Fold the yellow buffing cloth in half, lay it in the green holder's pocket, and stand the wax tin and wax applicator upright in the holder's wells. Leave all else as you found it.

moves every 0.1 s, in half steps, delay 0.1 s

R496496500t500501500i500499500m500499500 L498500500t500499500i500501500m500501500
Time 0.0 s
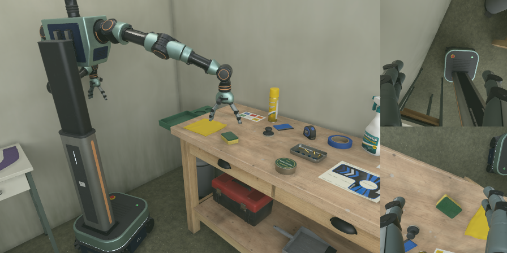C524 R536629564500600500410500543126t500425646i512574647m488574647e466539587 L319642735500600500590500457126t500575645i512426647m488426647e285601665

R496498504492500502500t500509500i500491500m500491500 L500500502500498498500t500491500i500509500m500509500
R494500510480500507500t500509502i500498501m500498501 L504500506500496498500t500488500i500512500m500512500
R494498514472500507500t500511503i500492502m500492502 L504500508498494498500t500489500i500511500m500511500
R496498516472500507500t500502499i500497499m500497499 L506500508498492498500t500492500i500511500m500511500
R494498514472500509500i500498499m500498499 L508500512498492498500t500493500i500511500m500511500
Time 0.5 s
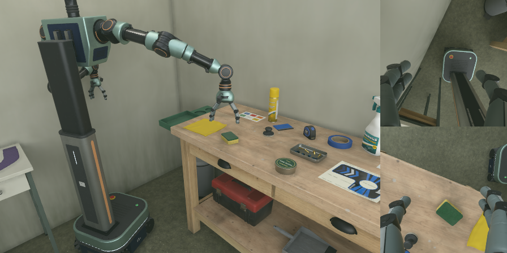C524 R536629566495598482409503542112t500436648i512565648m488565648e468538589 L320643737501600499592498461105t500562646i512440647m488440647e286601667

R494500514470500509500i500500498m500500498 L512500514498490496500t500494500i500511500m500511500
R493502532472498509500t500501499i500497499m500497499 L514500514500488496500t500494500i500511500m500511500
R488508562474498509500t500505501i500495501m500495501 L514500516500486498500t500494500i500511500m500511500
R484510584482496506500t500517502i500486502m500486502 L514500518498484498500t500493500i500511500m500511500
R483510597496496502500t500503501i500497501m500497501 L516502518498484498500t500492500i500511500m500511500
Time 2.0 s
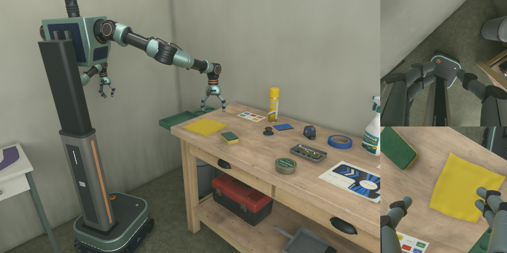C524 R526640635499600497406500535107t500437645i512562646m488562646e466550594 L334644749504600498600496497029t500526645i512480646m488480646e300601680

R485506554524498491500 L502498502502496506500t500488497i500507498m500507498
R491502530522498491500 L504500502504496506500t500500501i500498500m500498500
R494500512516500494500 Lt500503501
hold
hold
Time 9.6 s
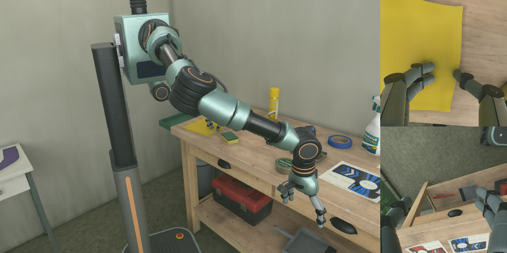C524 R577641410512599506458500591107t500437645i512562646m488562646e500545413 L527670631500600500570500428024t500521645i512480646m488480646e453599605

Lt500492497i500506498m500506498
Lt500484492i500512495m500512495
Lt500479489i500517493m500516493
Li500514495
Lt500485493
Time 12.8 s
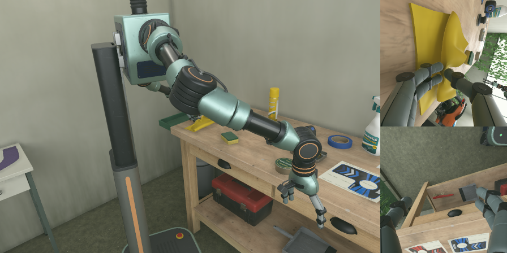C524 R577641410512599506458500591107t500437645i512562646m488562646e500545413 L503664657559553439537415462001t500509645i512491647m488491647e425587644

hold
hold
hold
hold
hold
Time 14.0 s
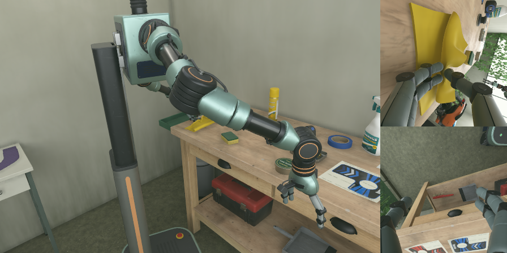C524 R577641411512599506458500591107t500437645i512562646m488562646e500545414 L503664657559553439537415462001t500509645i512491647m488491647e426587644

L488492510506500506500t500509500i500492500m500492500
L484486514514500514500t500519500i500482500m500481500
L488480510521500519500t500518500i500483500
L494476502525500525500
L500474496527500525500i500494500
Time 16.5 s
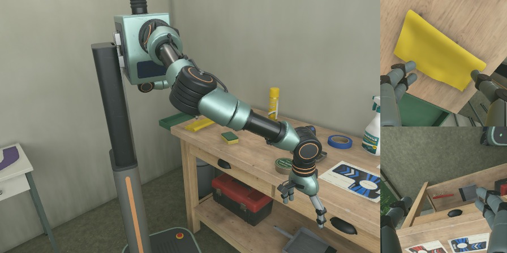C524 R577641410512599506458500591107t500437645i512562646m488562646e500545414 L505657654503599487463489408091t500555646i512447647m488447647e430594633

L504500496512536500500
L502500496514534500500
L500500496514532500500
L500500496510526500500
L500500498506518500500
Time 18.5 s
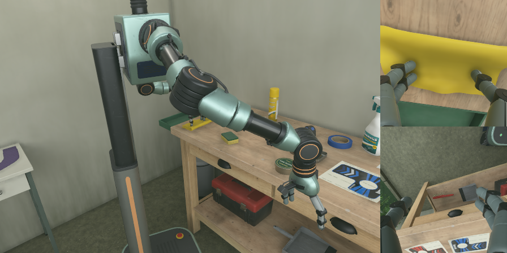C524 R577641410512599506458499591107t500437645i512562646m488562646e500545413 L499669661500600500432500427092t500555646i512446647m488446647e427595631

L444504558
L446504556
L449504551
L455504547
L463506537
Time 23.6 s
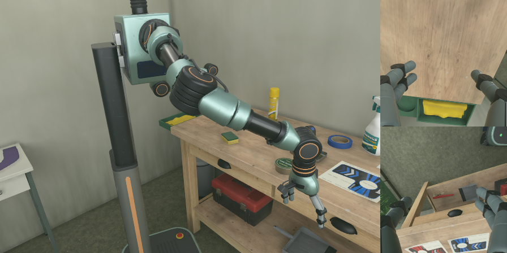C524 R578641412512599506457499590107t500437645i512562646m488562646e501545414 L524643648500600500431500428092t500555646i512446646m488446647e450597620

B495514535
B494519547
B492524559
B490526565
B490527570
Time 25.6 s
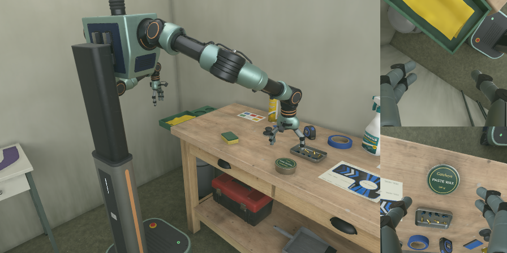C524 R597641513508599511419500558107t500437645i512562646m488562646e529545478 L436643694500600500475500403092t500555646i512446646m488446647e385597634

hold
R498508500
R498520502
R500538502
R502552502
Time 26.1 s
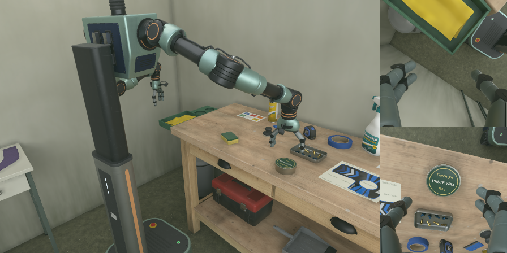C524 R598645513508599512419500558107t500437645i512562646m488562646e528549479 L437643694500600500475500403092t500555646i512446646m488446647e385597634

R502554504
R500550504498498498500
R498532504
R498516502
R498504500
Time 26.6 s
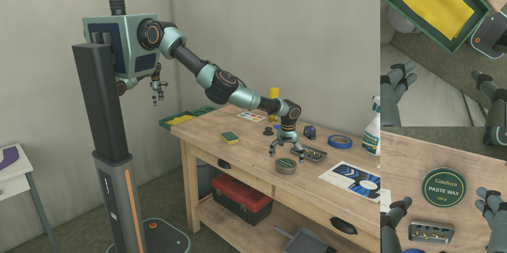C524 R599658514508599511418500557107t500437645i512562646m488562646e524566488 L437643694500600500475500403092t500555646i512446646m488446647e385597634

R496500498500500500500
hold
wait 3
R498496500
R498494500
hold
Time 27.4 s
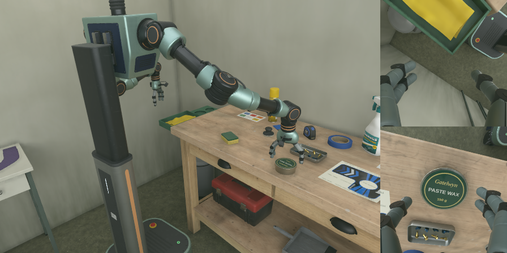C524 R599658514508599511418500557107t500437645i512562646m488562646e525566489 L436643694500600500475500403092t500555646i512446646m488446647e385597634

hold
R498498500
hold
R496502500
R496510500
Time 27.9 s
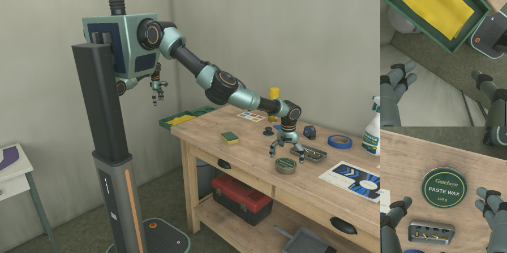C524 R599658514508599511418500557107t500437645i512562646m488562646e525567489 L436643694500600500475500403092t500555646i512446646m488446647e385597634

R496520500
R496530500
R498528500
R496520500
R496510500
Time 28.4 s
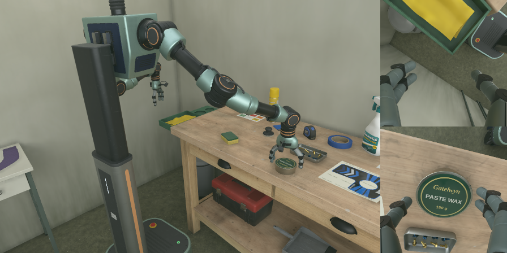C524 R599665515507599511418500557107t500437645i512562646m488562646e524571495 L437643694500600500475500403092t500555646i512446646m488446647e385597634

hold
hold
Rt500505500i500495500m500495500
Rt500513500i500488500m500488500
Ri500488500m500488500
Ri500495500m500495500
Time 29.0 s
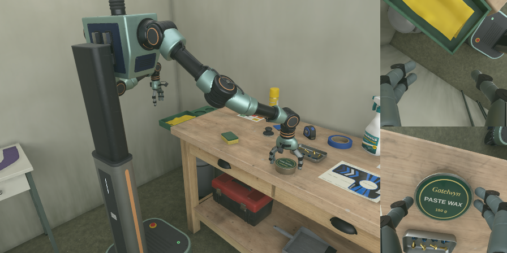C524 R599666515508599511418500557098t500442645i512557647m488557647e524572495 L436643694500600500475500403092t500555646i512446646m488446647e385597634

Rt500494500
Rt500501502i500494501m500494501
Rt500509502i500489501m500489501
Rt500516501i500486500m500486500
hold
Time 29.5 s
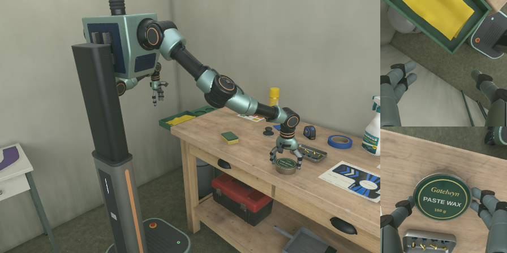C524 R599666515508599511418500557088t500445646i512551647m488550647e524572495 L436643694500600500475500403092t500555646i512446646m488446647e385597634

Rt500518499i500484499m500485499
Rm500485499
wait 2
R498486500
R498472502
R496454510500496498500
R491440524500492500500
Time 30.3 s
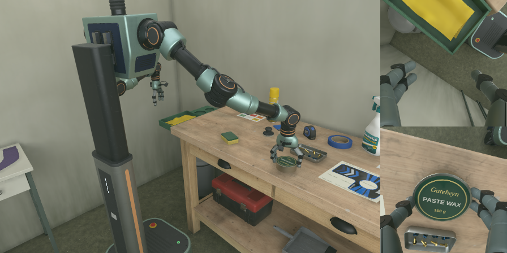C524 R599661516508599511418500557087t500445646i512550647m488549647e524569491 L437643694500600500475500403092t500555646i512446646m488446647e385597634

R487440550500482500500
R484452578502472500500
R483464595502468500500
R483470599500466500500
R481476599500466500500
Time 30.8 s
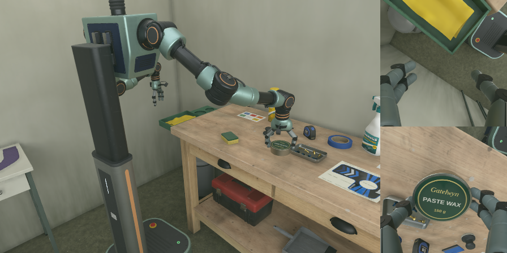C524 R595650536505599513406500534087t500445646i512550647m488549647e525569492 L436643694500600500475500403092t500555646i512446646m488446647e385597634

R481476599500466500500
R481476601500464500500
R481476595500466500500
R482478583500472500500
R486480568500476500500
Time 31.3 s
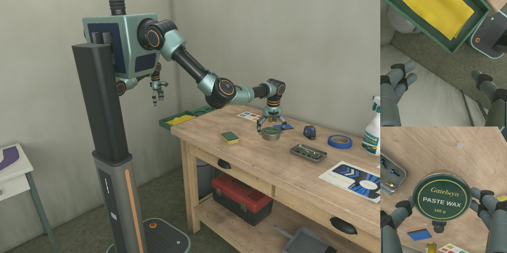C524 R591644562500599514400500504087t500445646i512550647m488549647e525578509 L436643694500600500475500403092t500555646i512446646m488446647e385597634

R491486546500484500500
R493492524502492500500
R494494508
hold
R498496498500500500500
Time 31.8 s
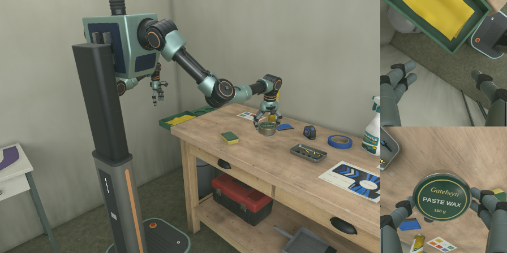C524 R590643569499599514400500496087t500445646i512550647m488549647e525580515 L436643694500600500475500403092t500555646i512446646m488446647e385597634

hold
hold
B500500501
B502503506
B505509517
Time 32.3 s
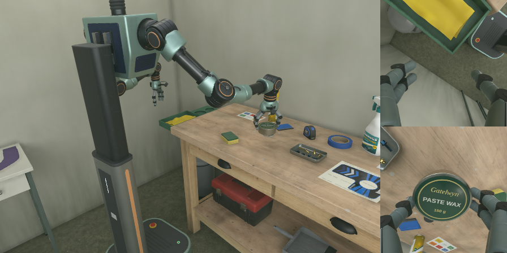C524 R590643571499599514400500495087t500445646i512550647m488549647e525580517 L435643694500600500475500403092t500555646i512446646m488446647e384597634

B508516529
B511523541
B514528550
B516532559
B517536565
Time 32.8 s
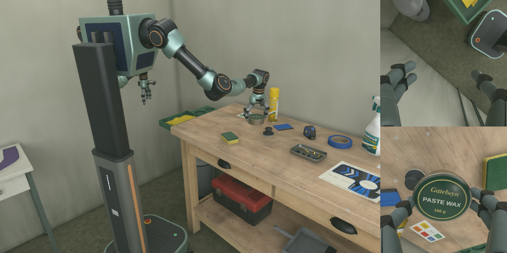C524 R579643613497599514402500478087t500445646i512550647m488549647e524580549 L406643709500600500492500400092t500555646i512446646m488446647e365597641

B518539571
B518540574
B519542577
B519542576
B518540573
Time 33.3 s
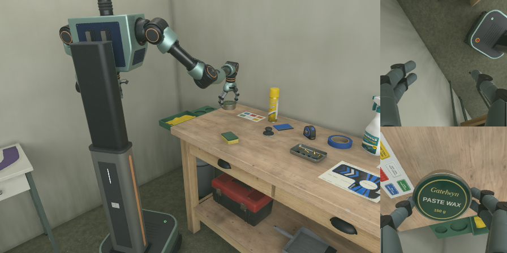C524 R549643671493599512411500455087t500445646i512550647m488549647e514580590 L357643721500600500517500401092t500555646i512446646m488446647e339597645

B517537568
B516533561
B514529553
B511523543
B508516531
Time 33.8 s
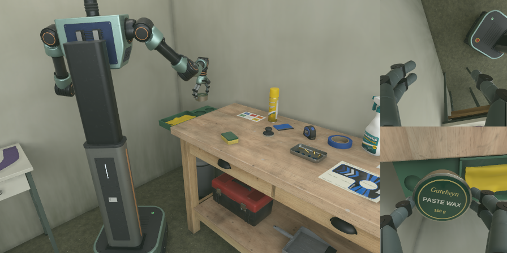C524 R505643720491599510425500434087t500445646i512550647m488549647e489580636 L307643720500600500541500409092t500555646i512446646m488446647e305597641

B505510520
hold
hold
hold
hold
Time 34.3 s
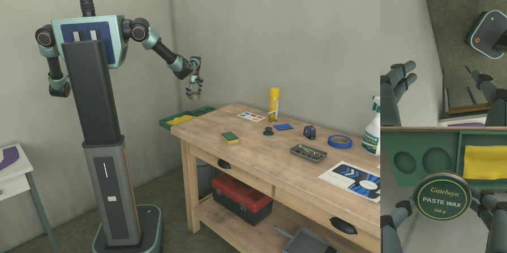C524 R499643725490599510427500431087t500445646i512550647m488549647e485580642 L301643719500600500544500410092t500555646i512446646m488446647e301597640

hold
hold
L494500498
hold
hold
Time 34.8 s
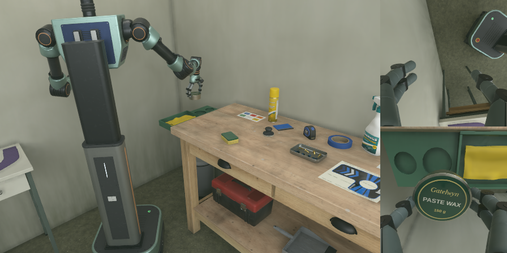C524 R499643725490599510427500431087t500445646i512550647m488549647e485580642 L301643719500600500544500410092t500555646i512446646m488446647e301597640

hold
hold
hold
R500502498500510500500
R504512496500520500500
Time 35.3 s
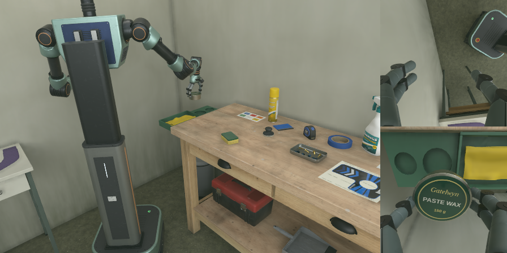C524 R499643725490599510425500434087t500445646i512550647m488549647e485580642 L301643719500600500544500410092t500555646i512446646m488446647e301597640

R506518494500528500500
R508522492500532500500
R510522492500534500500
R510522494502534498500
R508522494502534498500
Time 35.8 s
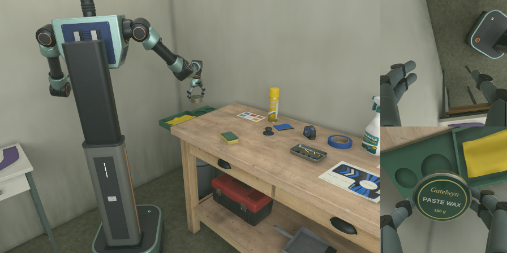C524 R502650724494599513409500459087t500445646i512550647m488549647e484581640 L301643719500600500544500410092t500555646i512446646m488446647e301597640

R508522494500534500500
R510522494500534500500
R510522494500534500500
R508522494500534500500
R508522496500534498500
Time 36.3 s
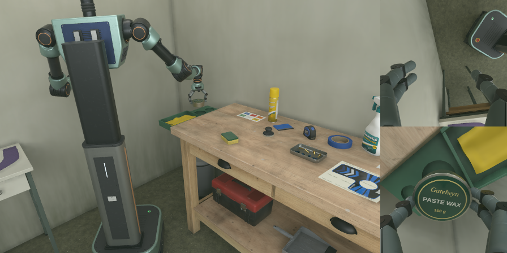C524 R505658723498599514400500490087t500445646i512550647m488549647e482583640 L301643719500600500544500410092t500555646i512446646m488446647e301597640

R508522494500534498500
R508520494502532500500
R506514496502524500500
R504508496500516500500
hold
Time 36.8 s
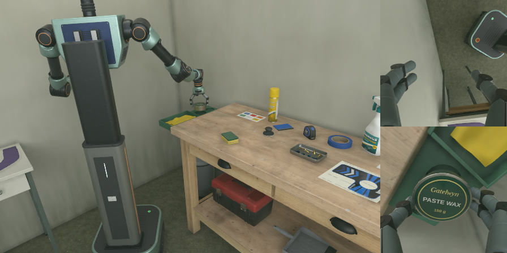C524 R508664722502599514401500516087t500445646i512550647m488549647e480584642 L301643719500600500544500410092t500555646i512446646m488446647e301597640

R498496498500502500500
hold
hold
R498506496
R496516496
R494524496
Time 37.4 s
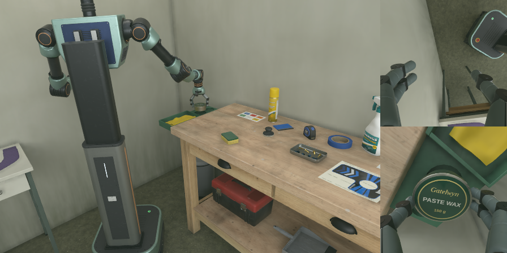C524 R508665722502599514402500517087t500445646i512550647m488549647e479584643 L301643719500600500544500410092t500555646i512446646m488446647e301597640

R496526496
R498524498
R498522498
R498516496
R498510498t500514500i500489500m500489500
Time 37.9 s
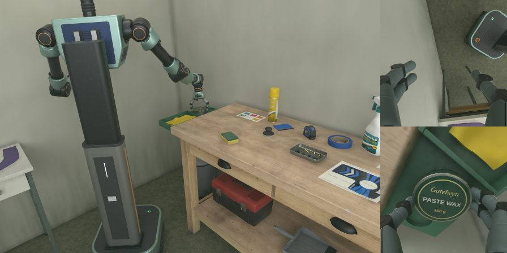C524 R507673722502599514402500517087t500445646i512550647m488549647e476585646 L301643719500600500544500410092t500555646i512446646m488446647e301597640

R498502498t500505500i500496500m500496500
R498498498t500499500i500501500m500501500
Rt500498500i500502500m500502500
Rt500497500i500503500m500503500
Rt500496500i500504500m500504500
Rt500495500i500507500m500508500
Rt500498500
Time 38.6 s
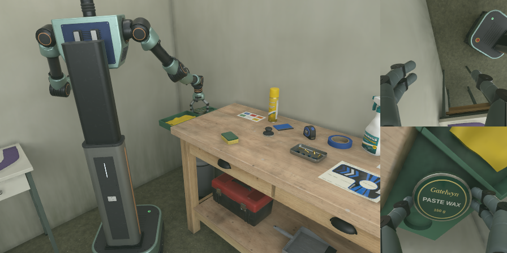C524 R507674722502599514402500517097t500440645i512554647m488554647e476585647 L301643719500600500544500410092t500555646i512446646m488446647e302597640

Rm500504500
Rt500501500
Rt500501500
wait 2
R500486498
R500470498
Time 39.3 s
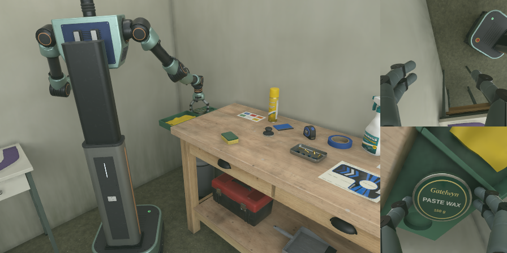C524 R507674722502599514402500517102t500440645i512559647m488559647e476585647 L301643719500600500544500410092t500555646i512446646m488446647e302597640

R498450498
R500434496
R500426492504496500500
R500422488508492500500t500504500i500496500m500496500
R499424480514486500500t500512500i500488500m500488500
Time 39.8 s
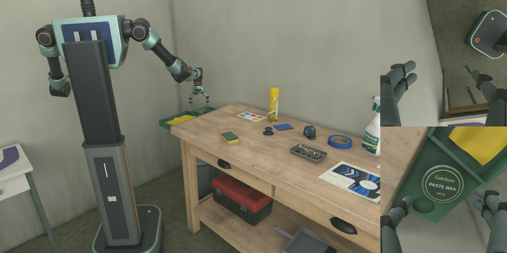C524 R507656721502599517401500515101t500440645i512558647m488558647e485583636 L301643719500600500544500410092t500555646i512446646m488446647e302597640

R497428474518482500500i500488500
R495444476518482500500t500509500i500488500m500488500
R498464482514486500500t500505500i500488500m500488500
R498478490508492500500t500504500i500495500m500490500
R496488494504496500500t500505500i500495500m500495500
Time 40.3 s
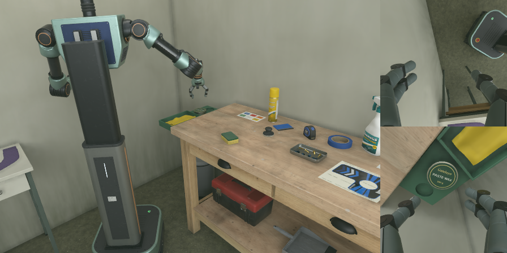C524 R507643716501595530400500501070t500453646i512541647m488540647e497573621 L301643719500600500544500410092t500555646i512446646m488446647e302597640

Rt500508500i500496500m500497500
R500496496t500498500i500498500
Rt500505499i500492499m500493499
Rt500501500i500499500m500499500
Rt500509499i500495499m500496499
